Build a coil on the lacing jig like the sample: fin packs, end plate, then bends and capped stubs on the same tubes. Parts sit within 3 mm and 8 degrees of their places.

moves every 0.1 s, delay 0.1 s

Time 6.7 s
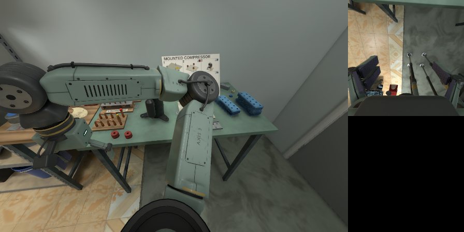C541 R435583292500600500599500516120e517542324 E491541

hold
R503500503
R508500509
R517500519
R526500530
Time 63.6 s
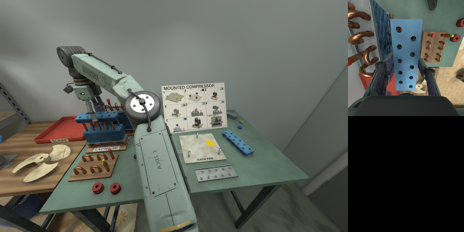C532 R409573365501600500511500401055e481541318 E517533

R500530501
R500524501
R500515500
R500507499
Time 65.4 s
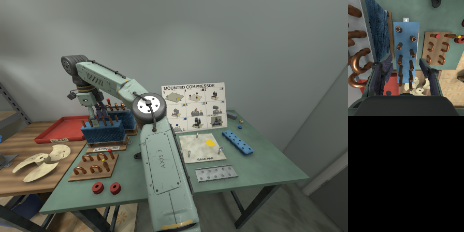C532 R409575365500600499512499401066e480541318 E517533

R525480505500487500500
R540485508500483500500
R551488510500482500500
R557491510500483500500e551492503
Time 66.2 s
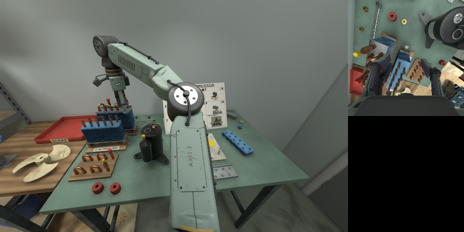C532 R445564371500600501553501415072e513536318 E517533

R558498507499486499500e542502493
R557498506500486500500e540503492
R558498506500486500500e539504490
R559499504500486500500e538505489
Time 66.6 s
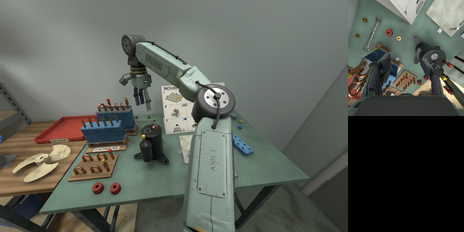C532 R470563374500600501570501428072e532537315 E517533

R557500503499486499500e535505488
R558501503499486499500e534506487
R557503502500486500500e533507486
R558505501500485500500e533509485
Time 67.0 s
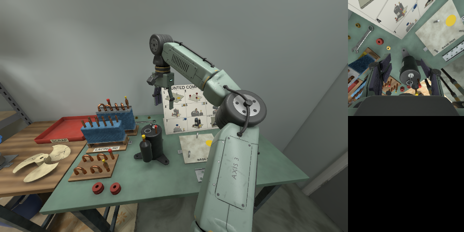C532 R494563375500600500583500444072e547540309 E517533

R557506500500486499500e530509485
R558508498500486499500e530510484
R556510498500486500500e528511483
R557512497500486500500e527512483
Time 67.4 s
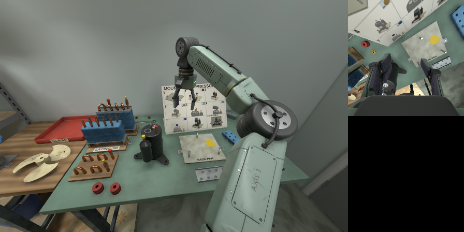C532 R518566375500600500593500462072e559544302 E517533

R557515496500486499500e526513483
R555517495500486499500e524507479
R554518495500486500500e522503477
R553520494500487500500e520506479
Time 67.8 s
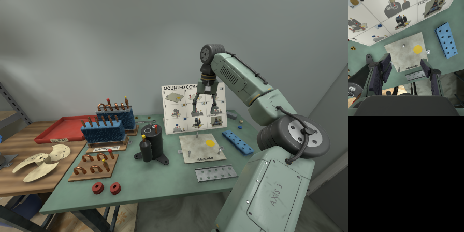C532 R542572373500600500598500482072e570548293 E517533

R552522494500487499500e519512483
R552526493500486499500e519517484
R550527494500486500500e516511482
R550529493500486500500e514507481
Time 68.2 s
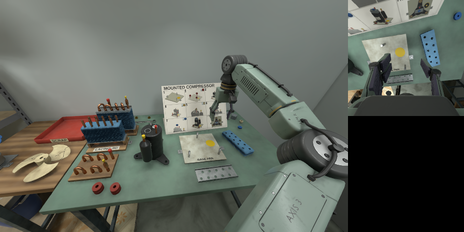C532 R564582370500600500600500502072e578553286 E517533

R547530493500486499500e513510484
R543535493500485499500e513516488
R538538494500485500500
R525532496500487500500
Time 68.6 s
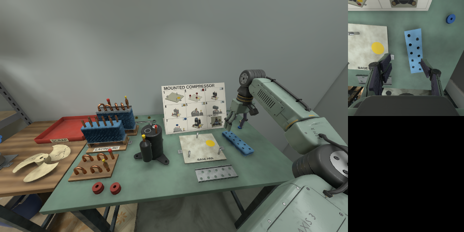C532 R583596367500600500597500523072e583560280 E517533

R512524498500491499500
R503513499500495499500
R501506500
hold
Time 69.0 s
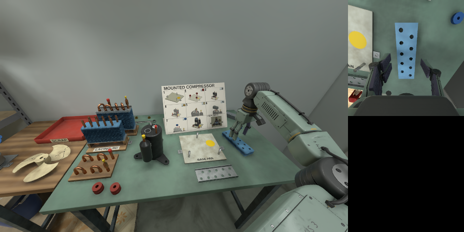C532 R588605366500600500594500534072e585564279 E517533

hold
hold
hold
R500511500
R500522500
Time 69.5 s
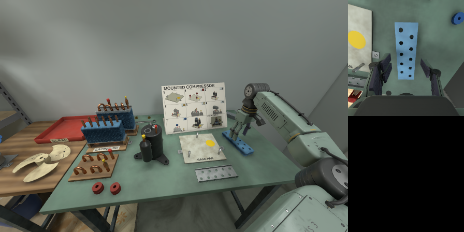C532 R588605367500600500594500534072e585565279 E517533

R500526500e504512495
R500520500501501500479e503506497
R500512500
R500506500
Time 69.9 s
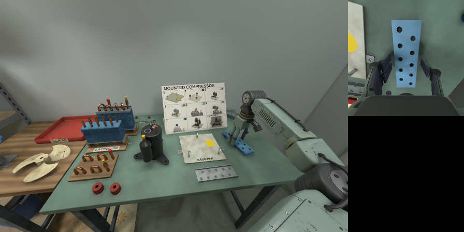C532 R588614367500600500594500534070e586568277 E517533

hold
hold
hold
hold
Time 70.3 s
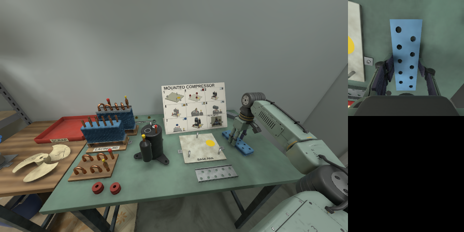C532 R588615367500600501594500533055e586568277 E517533

R501500500500500500494
hold
hold
hold
R498489500500498500500
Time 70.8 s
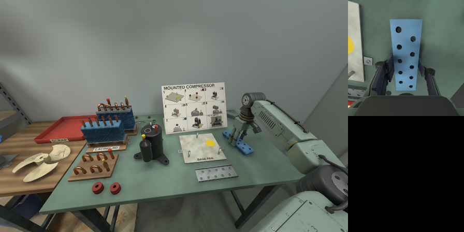C532 R588615367500600501594500533055e586568277 E517533

R495476500500496500500
R486463500500493500500
R476457500500491501500e493478505
R466455500500490500500e491475506
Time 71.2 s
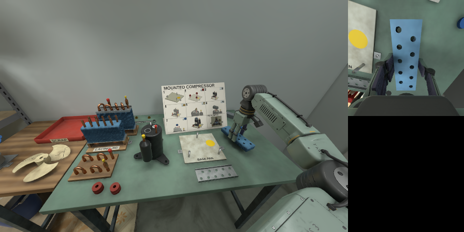C532 R583602367500600501591500542055e584562278 E517533

R460458500500490500500e490477507
R456463500500490500500
R455466500500490501500
R452467499500490501500
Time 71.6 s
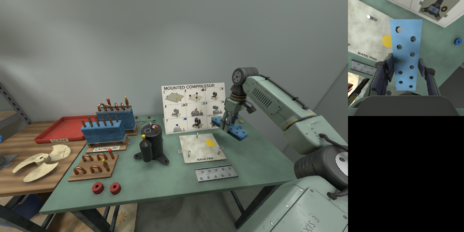C532 R565586367500600501584500555055e580554282 E517533

R451469499501490501500e487483511
R451472500501491501500e485481512
R450474500500491501500
R448476499500490500500
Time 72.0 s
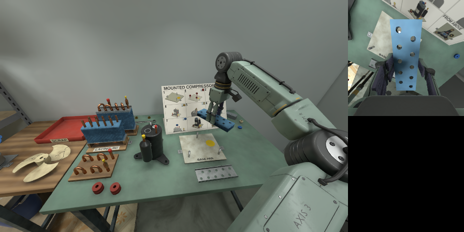C532 R544573366499600502575500566055e574547287 E517533

R448479499500490500500e481487517
R447481499500490501500e479487517
R445483500501490501500e477488519
R446487500501491500500e477491519
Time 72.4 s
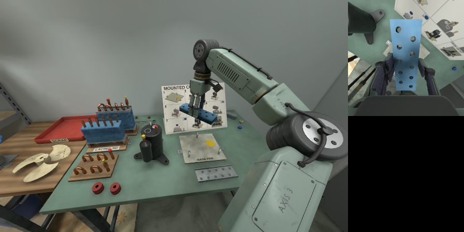C532 R522565366498600502565499576055e565542295 E517533

R444488500500490500500e474491520
R444490499500490501500e472492520
R443492499500490501500e470493520
R444495499500490500500e469494520
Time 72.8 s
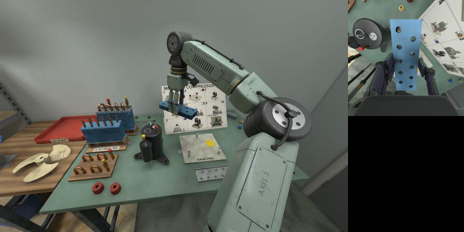C532 R498561366498600502553499585055e553538303 E517533

R443497500501489500500e467495520
R443498500501489500500e465496518
R442498499501489500500e462497518
R443499499500490500500e460498517
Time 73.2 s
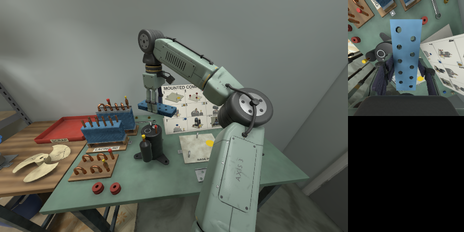C532 R474560366498600502539499592055e538536312 E517533

R442499499500490501500e457499516
R442500500501489501500e455500514
R443500500501489500500e453500511
R444500499501490500500e451500509
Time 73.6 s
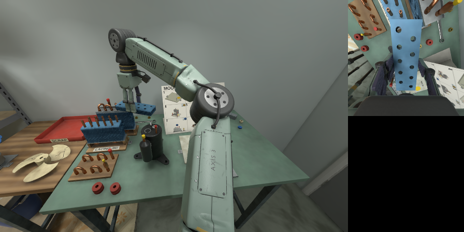C532 R450560366498600502524499597055e519536318 E517533

R443501499501489500500e448502507
R443503499501488500500e446503504
R442504500500488500500e443505499
R443507500500487500500e441507496
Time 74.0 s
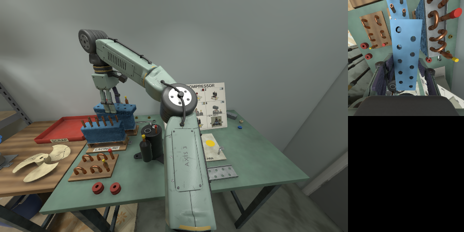C532 R425561365498600501508499600055e495537319 E517533

R449511500500487500500e445509494
R463515500500488499500
R478516500500490499500
R491512501
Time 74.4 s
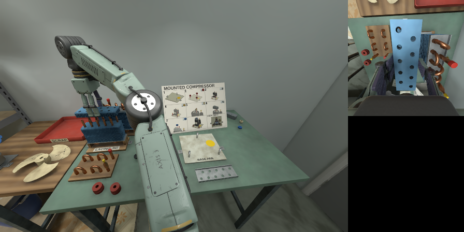C532 R409566365500600500490500600055e477541317 E517533

R498506501
hold
R501500500499500500500
hold
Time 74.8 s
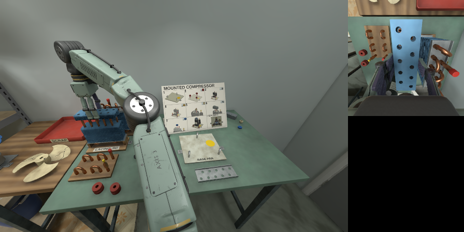C532 R408568365500600500489500599055e477542318 E517533

hold
R500502500501500500500
R500505500
R500507500
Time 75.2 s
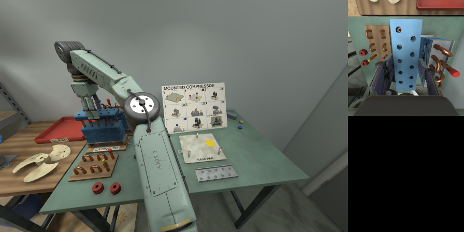C532 R408569365500600500489500599055e478542318 E517533

R500507500
R500510500
R500513500
R500519500
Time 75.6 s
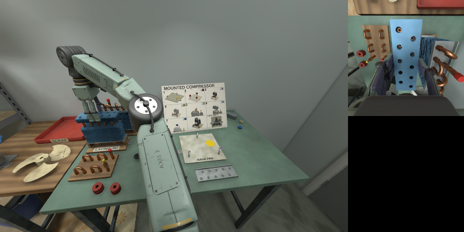C532 R408573365500600500489500599055e480545320 E517533

R500521500e511507506
R501516500
R500508500
hold
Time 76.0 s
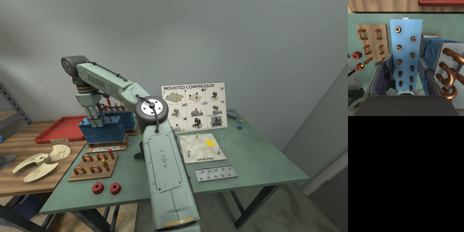C532 R408580365500600500489500599055e483547322 E517533

hold
hold
R500500500500500500511
R500499500
hold
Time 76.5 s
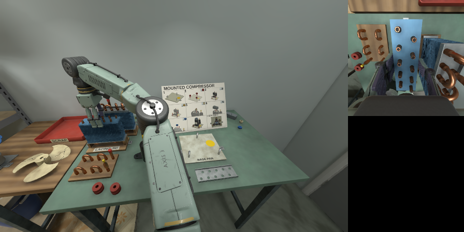C532 R408580365500600500489500599060e483547322 E517533

R500497500
R500488500
R501479500
R504477499
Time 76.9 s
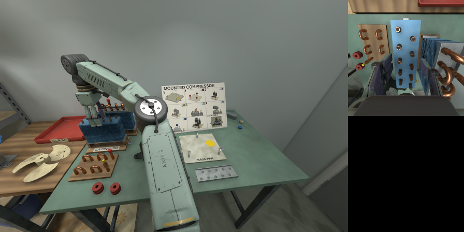C532 R409575365500600500489500599066e481545321 E517533

R510480498
R526483497e525488501
R541485496e544488503
R550488495e554491503
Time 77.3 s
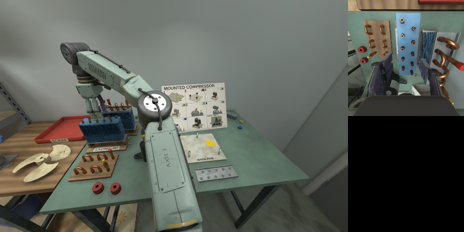C532 R419568364500600501489499599066e491541321 E517533

R553490494500500500500e556494501
R556492494500500500500e557495498
R556492494e555497495
R556493494500500500500e553498492
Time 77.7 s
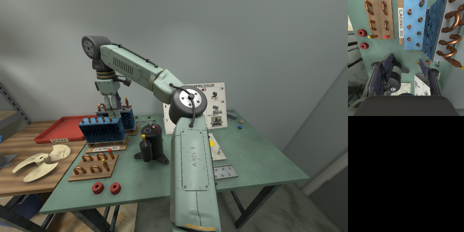C532 R441564361499600502489498599066e514538320 E517533

R556493494e551499489
R557493494500500500500e549500486
R556492494500500501506e547501484
R556493494e545503482
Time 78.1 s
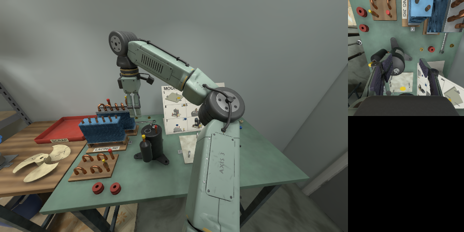C532 R467560359498600503489496599068e535538314 E517533

R555493494500500500500e541504481
R547495494498500499500e529503485
R536496495496500497500e518499488
R520497498e507496494
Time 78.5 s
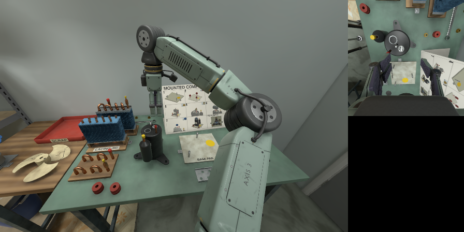C532 R484558356499600501489499599072e548539307 E517533

hold
hold
hold
hold
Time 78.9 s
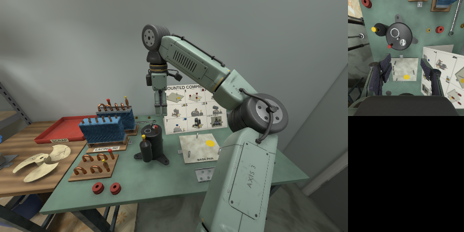C532 R486558356500600500489500599072e549539307 E517533

hold
B499503500
B496507500
B493513500
B489519500
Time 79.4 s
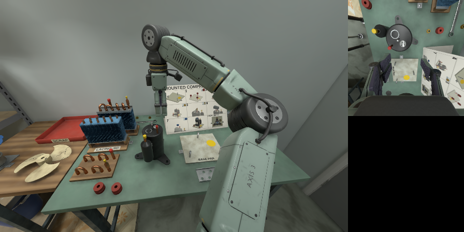C533 R486558356500600500489500599072e549539307 E517533

B487524500
B484528500
B482532500
B479535499
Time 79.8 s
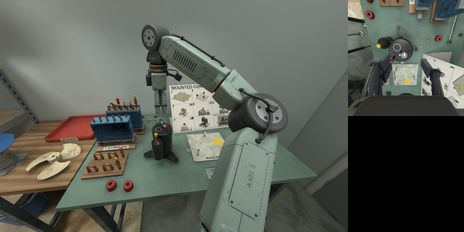C532 R486558356500600500489500599072e551539307 E517533

B478539499
B477541500
B476543500
B475543500
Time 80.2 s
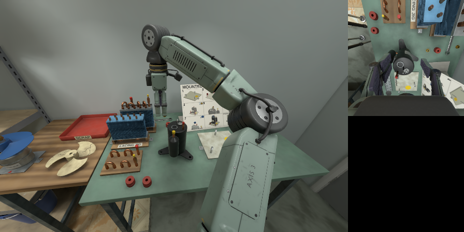C533 R486558356500600500489500599072e549539307 E517533

B474545500
B474545500
B475543500
B476541499
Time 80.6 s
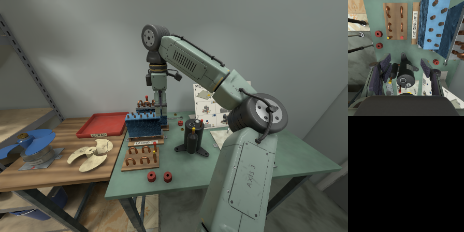C532 R486558356500600500489500599072e549539307 E517533

B478539499
B480536500
B482532500
B484528500
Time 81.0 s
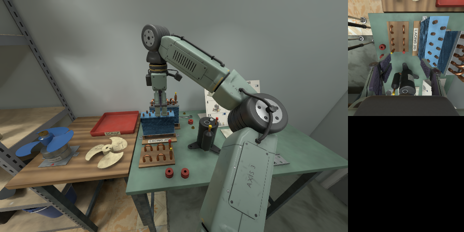C532 R486558356500600500489500599072e549539307 E517533

B486525500
B489520500
B491515500
B495508500
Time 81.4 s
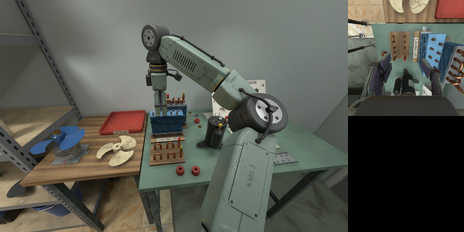C532 R486558356500600500489500599072e549538307 E517533

B498503500
hold
hold
hold
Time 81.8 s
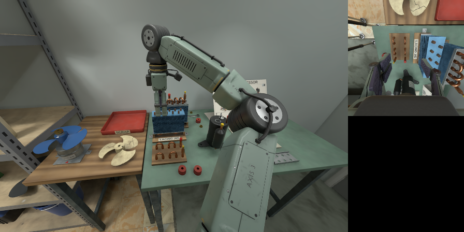C532 R486558356500600500489500599072e549539307 E517533

hold
E492502
E468508
E438516
E414522
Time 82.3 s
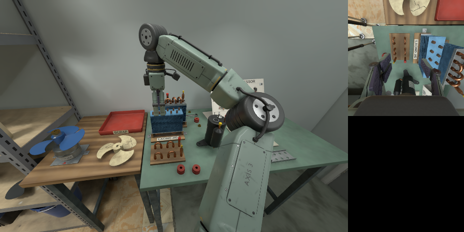C533 R477557355500600500483500599072e544538310 E513533

E411523
E430518
hold
hold
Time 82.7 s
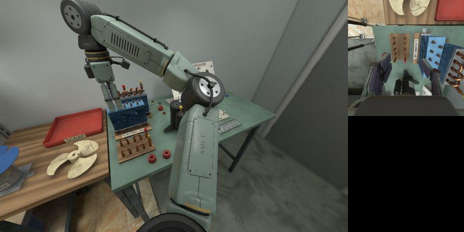C539 R433555340500600500449500586072e511536321 E493539

hold
hold
hold
hold
hold
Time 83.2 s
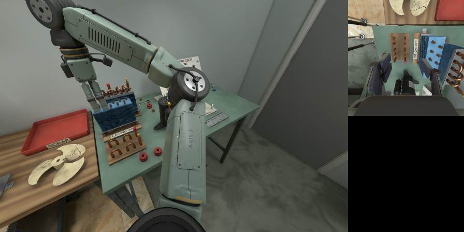C539 R430555339500600500447500585072e509536321 E491539

R510500503
R522500508501500501500
R536500513502500501500e533504495
R547500517502500501500e542503490
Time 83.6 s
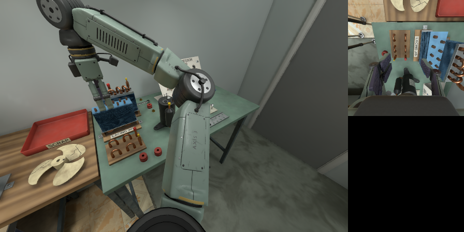C539 R439555342499600502447498585072e516537321 E491539

R553501519502500501500e544504488
R555501520e543506486
R554501519501499500500e539504484
R555501519e538503481
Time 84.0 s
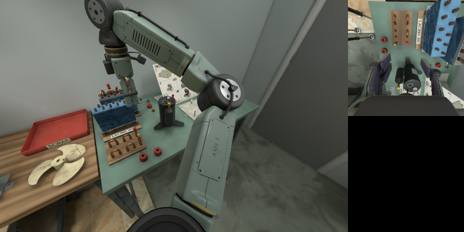C539 R461555350497600504447495585072e534539315 E491539

R556502519e535502480
R554502519e529502481
R554503519e526501482
R554503519499500499500e523501482
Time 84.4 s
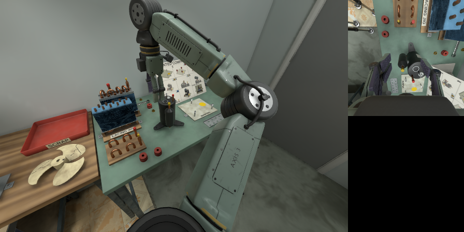C539 R484556358497600504447495584072e548540307 E491539

R555504519e520501483
R553505518e517501485
R554506519500500499500e515501487
R554506519499500499500e512502489
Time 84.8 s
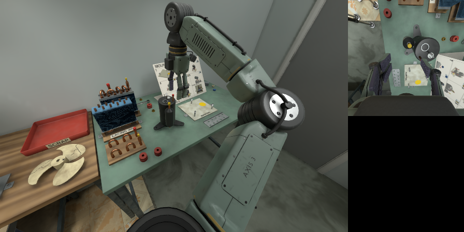C539 R508558366498600503447497584072e555541300 E491539

R554509519e510504492
R554510519500500499500e509506494
R552512518500499498500e507507497
R553515518e505507500
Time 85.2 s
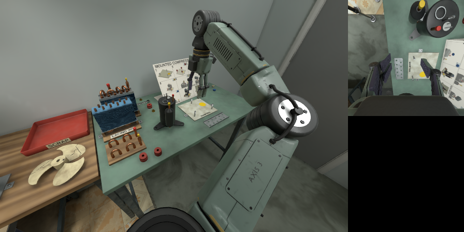C539 R531563373499600501446498584072e559543298 E491539

R550520518500500499500e505509500
R548524518500500499500e504511503
R547529517e504514504
R542535516500500499500e504516505
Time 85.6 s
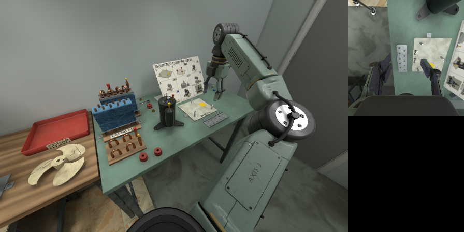C539 R554574381499600500446499584072e561548299 E491539

R537542514500500499500
R530547512
R522551509
R514550506e511524496
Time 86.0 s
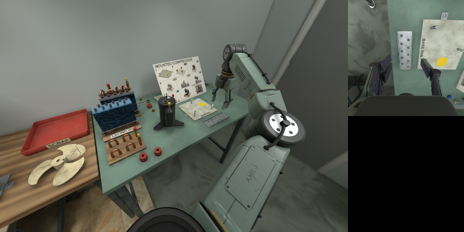C539 R565591385499600500445500584072e564558300 E491539

R507538503
R502525501
R500512501
R500506500
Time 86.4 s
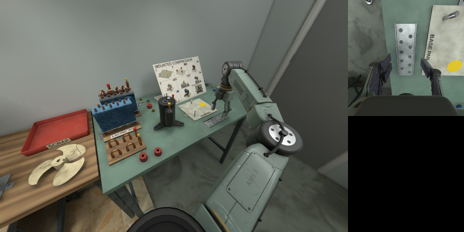C539 R567604386500600500446500584072e567564298 E491539

hold
hold
hold
R500511500499499500500
R500522499
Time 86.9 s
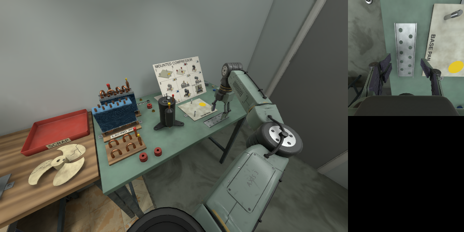C539 R567604386500600500445500584072e567565298 E491539

R500526500
R500520500500500500479
R500512500
R500506500
